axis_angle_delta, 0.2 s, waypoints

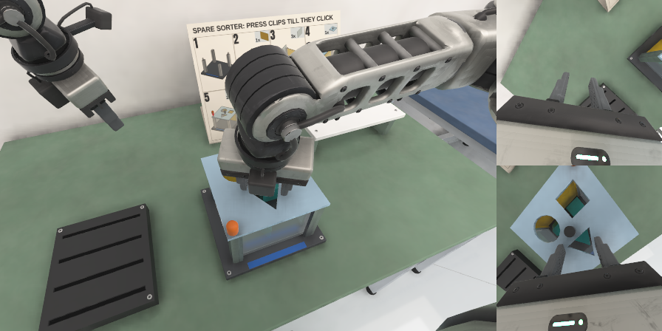R 339 -102 154, 26 -11 -96, -40 -92 0, 56. L 521 142 206, 34 -6 -94, -79 -55 -25, 38. Base. Head -14 48. Camera 117 -19 462, 65 -16 -74, -24 -97 0

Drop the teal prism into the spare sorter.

right position: 0.5 -0.5 2.5; rotation: -0.17 -0.69 0.71 0.7
left position: 0.0 0.0 0.0
base: 0.0 0.0 0.0
